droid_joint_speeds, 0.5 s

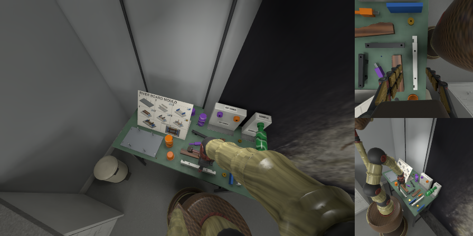R joints -50 -10 32 128 -1 31 115, 244 249 126, 0 -1 -100, -91 -42 1, 72. Torso joints 245. Base. Camera 25 241 874, 41 37 -83, 67 -74 0

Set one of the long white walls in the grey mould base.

[-0.02, 0.10, 0.12, -0.02, 0.01, -0.20, 0.04, 0.71, 0.000, 0.000, 0.000, 0.000]
